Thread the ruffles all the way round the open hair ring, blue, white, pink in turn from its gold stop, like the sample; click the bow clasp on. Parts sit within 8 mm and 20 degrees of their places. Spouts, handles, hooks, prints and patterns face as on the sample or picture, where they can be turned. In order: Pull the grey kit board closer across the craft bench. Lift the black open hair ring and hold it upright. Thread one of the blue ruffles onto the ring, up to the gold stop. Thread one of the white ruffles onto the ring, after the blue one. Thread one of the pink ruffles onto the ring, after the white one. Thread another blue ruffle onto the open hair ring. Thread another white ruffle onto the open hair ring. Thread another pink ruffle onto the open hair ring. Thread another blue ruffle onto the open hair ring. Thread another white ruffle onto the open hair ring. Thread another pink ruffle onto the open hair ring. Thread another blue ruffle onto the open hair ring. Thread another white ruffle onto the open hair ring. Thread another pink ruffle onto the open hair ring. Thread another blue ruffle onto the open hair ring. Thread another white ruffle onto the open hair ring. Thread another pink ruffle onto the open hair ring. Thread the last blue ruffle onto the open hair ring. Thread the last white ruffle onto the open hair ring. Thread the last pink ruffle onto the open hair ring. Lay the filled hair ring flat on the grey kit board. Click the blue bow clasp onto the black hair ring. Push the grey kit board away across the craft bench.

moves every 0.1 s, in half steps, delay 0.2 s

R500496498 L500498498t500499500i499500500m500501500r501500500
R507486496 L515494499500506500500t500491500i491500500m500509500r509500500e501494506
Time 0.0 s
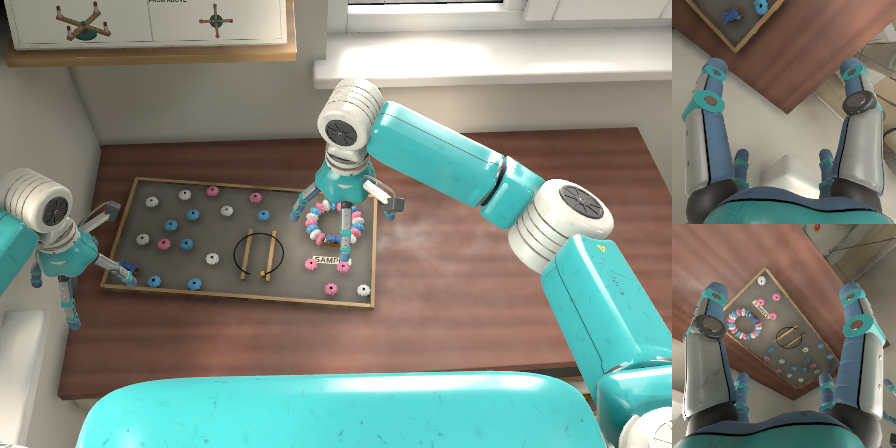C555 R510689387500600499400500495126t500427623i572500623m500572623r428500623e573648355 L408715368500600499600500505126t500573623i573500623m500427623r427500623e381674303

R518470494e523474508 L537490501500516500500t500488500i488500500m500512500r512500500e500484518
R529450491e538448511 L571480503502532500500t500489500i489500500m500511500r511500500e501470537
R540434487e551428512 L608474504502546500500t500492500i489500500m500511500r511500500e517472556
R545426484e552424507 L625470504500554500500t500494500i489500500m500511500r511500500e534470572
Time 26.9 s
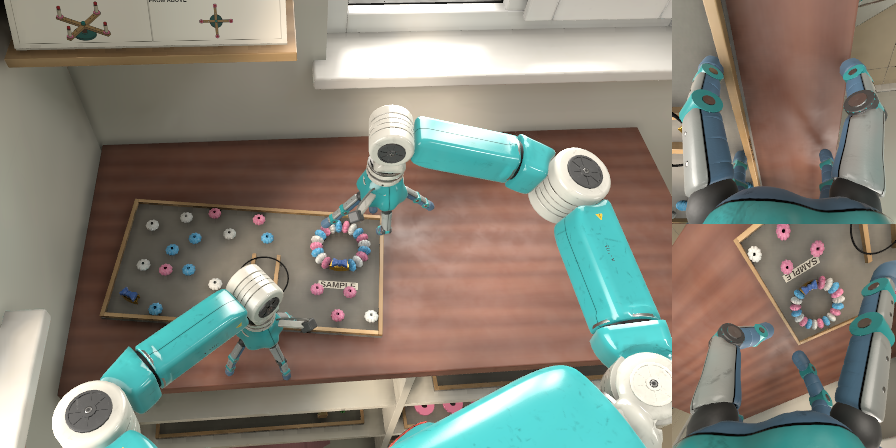C555 R526718408500600500478500598032t500477624i593500611m500522623r403500608e596680398 L477766362500600501568501426126t500573623i575500622m500425622r427500623e430704308

L510500462i493500503
L505500481i492500503m500507503
Li492500503
L502500494m500508503
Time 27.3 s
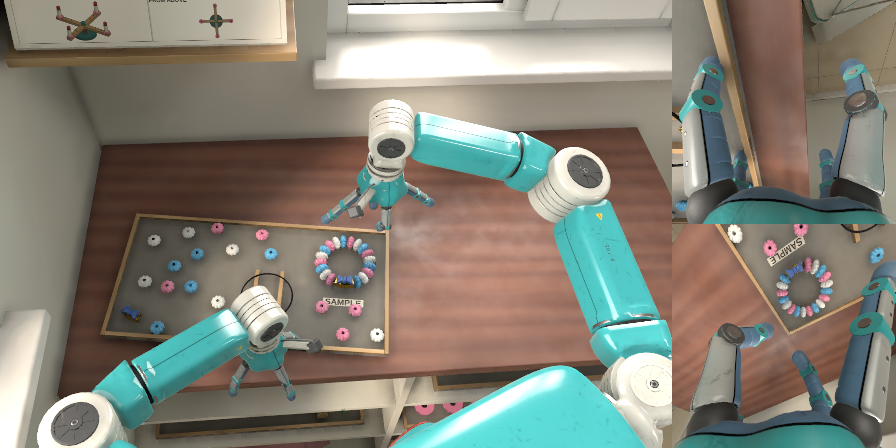C555 R526718409500600500478500597032t500477624i593500611m500522623r403500608e596679398 L479766355500600501568501426126t500573623i575500622m500425622r427500623e427704305

Li492500503
hold
Li492500503
hold
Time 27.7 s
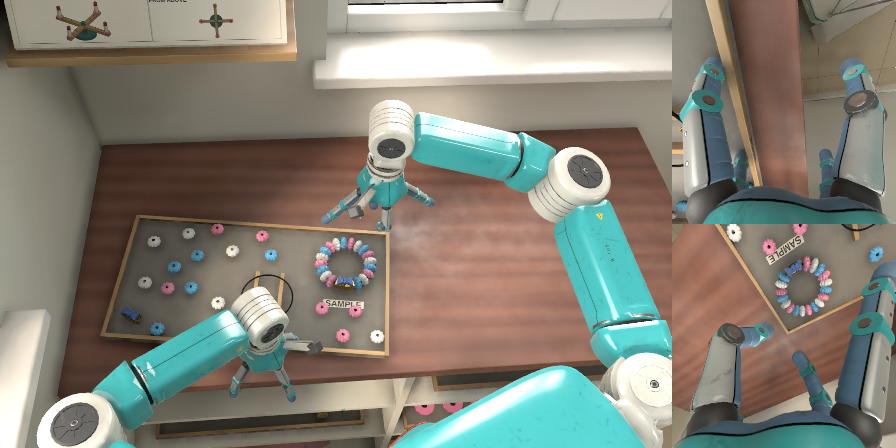C555 R526718409500600500478500597032t500477624i593500611m500522623r403500608e596680398 L479766355500600501568501426126t500573623i573500623m500427623r427500623e427704305

Li492500503m500507502
hold
Lm500506502
Li493500503
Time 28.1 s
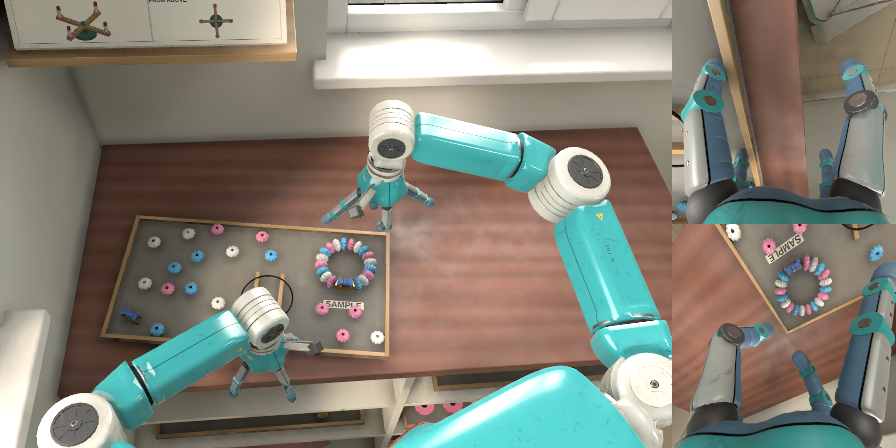C555 R526718409500600500478500597032t500477624i593500611m500522623r403500608e596680398 L479766355500600501567501426126t500572623i573500623m500428623r427500623e427704305

Lm500505502
L500500497
L501486498m500504502
L500466500499500502500
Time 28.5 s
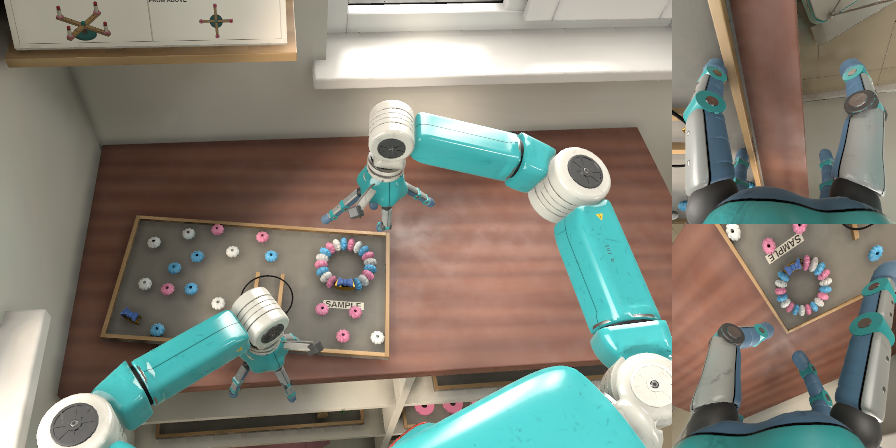C555 R526718409500600500478500597032t500477624i593500611m500522623r403500608e596680398 L479766355500600501567501426126t500572623i572500623m500429624r427500623e427704305

L492438507500498500500
L481418511500492500500t500498500i498500500m500500499r502500500
R488500490e493494497 L458410515500482500500t500489500i495500498m500506498r511500500
R471506479 L429410518500468500500t500488500i494500497m500507498r512500500
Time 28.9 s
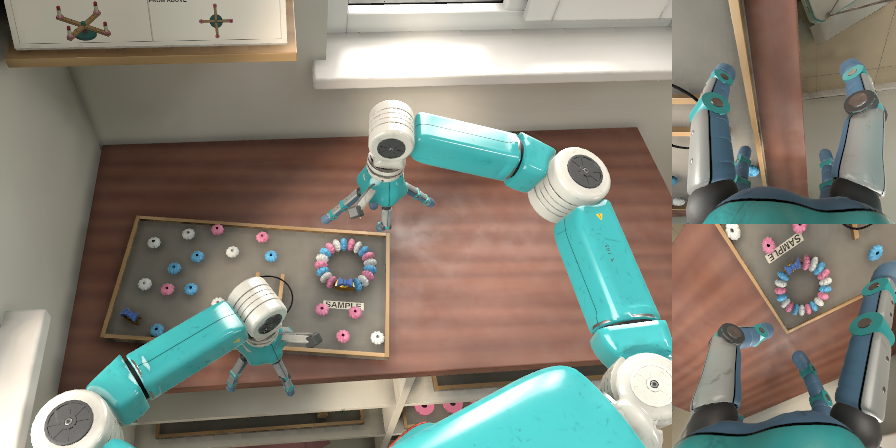C555 R526718408500600500478500597032t500477624i593500611m500522623r403500608e596680398 L477755356500600500569500428126t500572623i566500626m500432625r428500623e426698305

R444514461 L411410518500460500500t500489500i494500498m500508499r511500500
R423522446 L407412520500460500500t500492500i492500499m500509499r511500500
R411526439 L407412520500460500500t500494500i490500500m500511500r512500500
R408528436 L408410519500460500500t500495500i489500500m500511500r512500500
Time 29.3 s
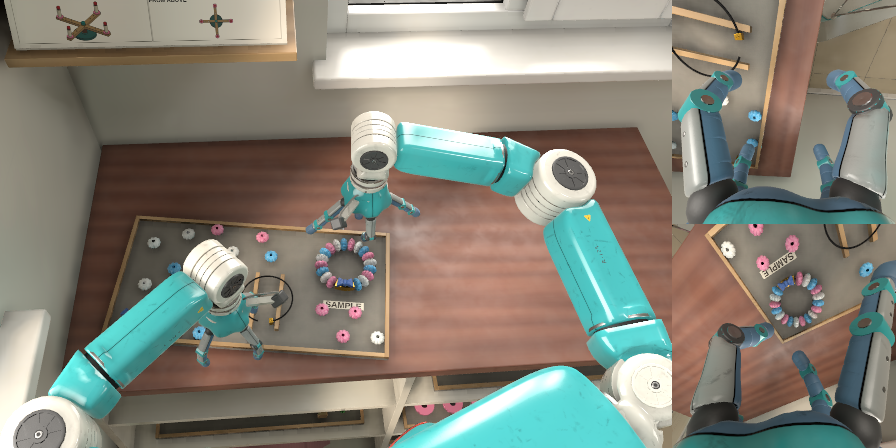C555 R518720403500600500478500597032t500477624i593500611m500522623r403500608e590679397 L462738360500600500584500445105t500559623i559500624m500441624r441500623e423690300

R408526436 L409410517502460501500t500494500i489500500m500511500r512500500
R410526436 L411414518502460501500t500493500i489500500m500511500r512500500
R414532438e419510445 L428430517500468500500t500492500i488500500m500512500r512500500
R420540443 L450450511500478500500t500492500i488500500m500512500r512500500
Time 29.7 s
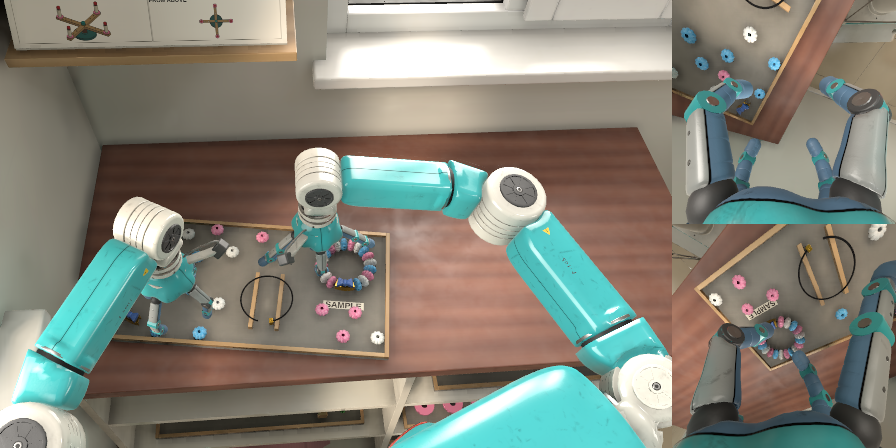C555 R495728388500600500478500597032t500477624i593500611m500522623r403500608e567683386 L439718365500600500597500476082t500550623i545500624m500455623r457500623e422679296

R440542457 L473472504502488501500t500492500i488500500m500512500r512500500
R463544473 L490486500t500489500i487500500m500513500r512500500
R480548487 Lt500488500i494500500m500506500r506500500
R491552492 Lt500488500i494500500m500506500r505500500
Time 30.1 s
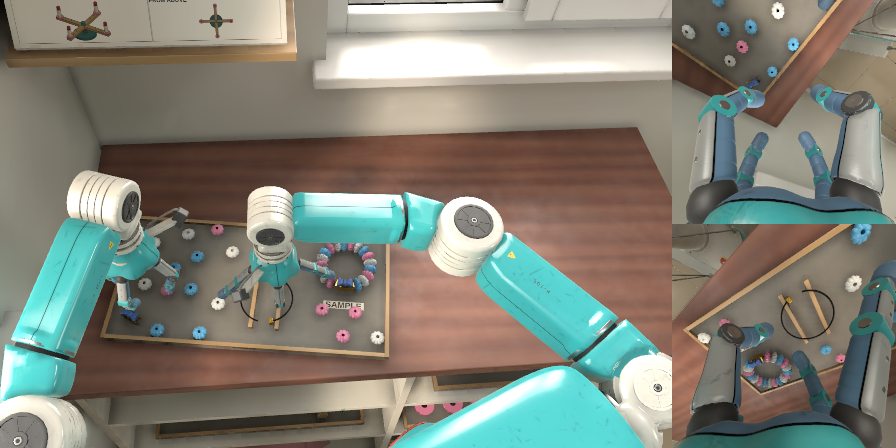C555 R481737378500600500478500597032t500477624i593500611m500522623r403500608e554687375 L432711367500600500599500487057t500539623i531500624m500469624r471500623e424676297

R497548495500498500500 Lt500495500i496500499m500504499r504500499
R500540497 Lt500489496i480500492m500520492r519500492
R501524498 Lt500495500i498500500m500502500r501500500
R501508498 Lt500490497i489500496m500511496r511500496
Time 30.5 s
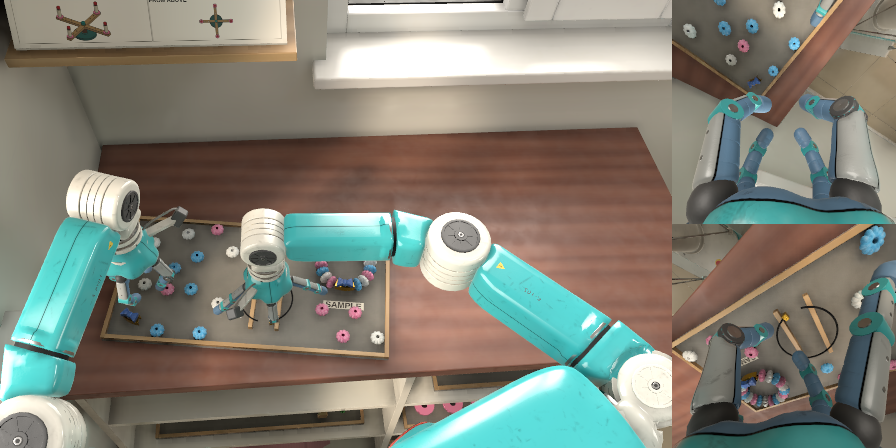C555 R480747378500600500477500597032t500477624i593500611m500522623r403500608e552692374 L432711367500600501599500487040t500529623i525500623m500475623r476500623e424676297

L501498498t500501502i508500503m500492503r492500503
Lt500502501
R501498498
R501508498
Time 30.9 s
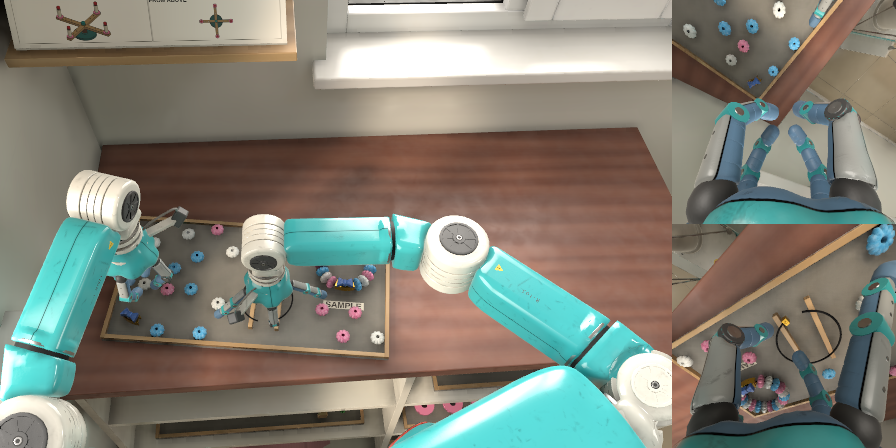C555 R480749377500600500477500597032t500477624i593500611m500522623r403500608e552694374 L432711367500600501599500487027t500522622i519500621m500481621r482500621e424676297

R502522494
R502536488500502500500
R500542487
R500540490
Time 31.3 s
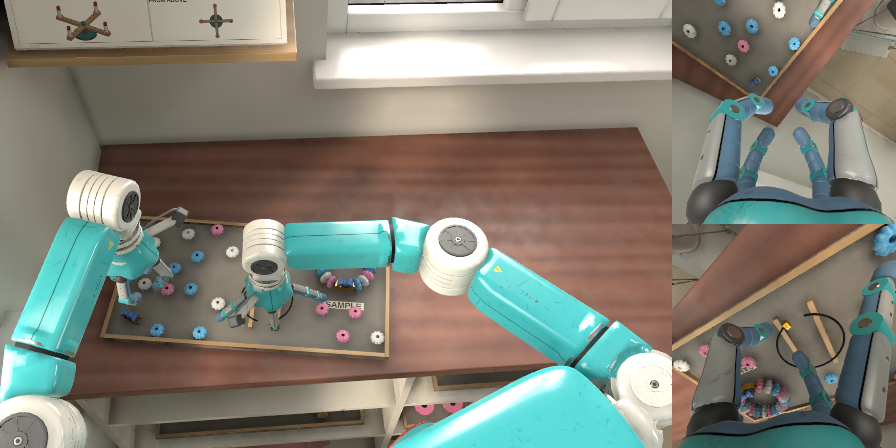C555 R480754376500600500477500597032t500477624i593500611m500522623r403500608e552697374 L432711367500600501599500487035t500524623i524500623m500476623r476500623e424676297

R501530496e500512497
R501524498
R501520498
R501514498
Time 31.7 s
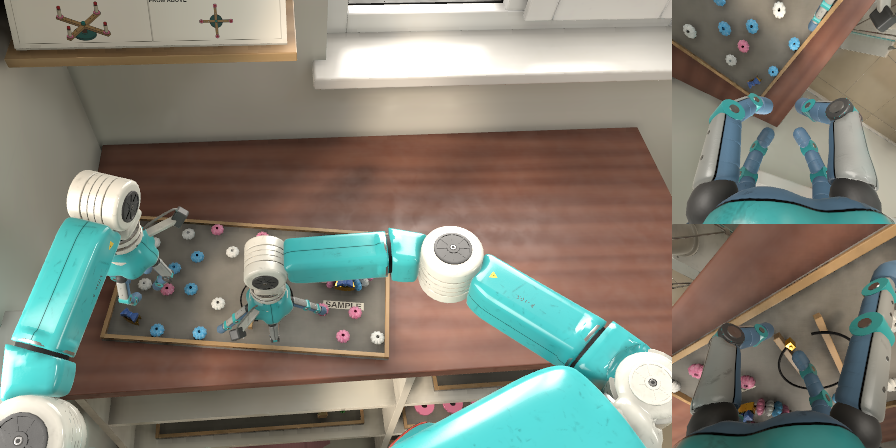C555 R480761375500600500478500597032t500477624i593500611m500522623r403500608e552700374 L432711367500600500599500487035t500524623i524500623m500476623r476500623e424676297

hold
hold
Rt500506499m500496500
hold
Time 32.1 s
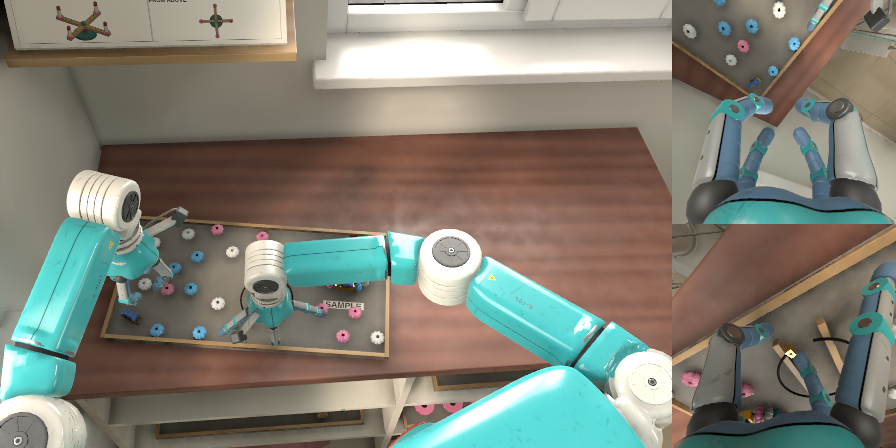C555 R480764375500600500478500597032t500477624i593500611m500522623r403500608e552702373 L432711367500600501599500487035t500524623i524500623m500476623r476500623e424676297

Rt500505500m500496500
Rt500504500m500495500
Rt500504500
Rt500505500m500495500
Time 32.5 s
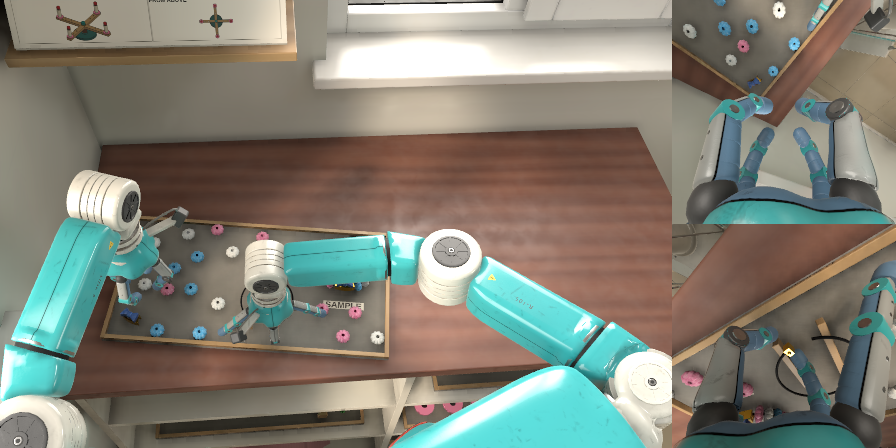C555 R480764375500600500478500597021t500483623i593500611m500518623r403500608e552702373 L432711367500600501599500487035t500524623i524500623m500476623r476500623e424676297

Rt500504500m500495500
Rt500504500m500495500
Rt500505500m500495500
Rm500495500
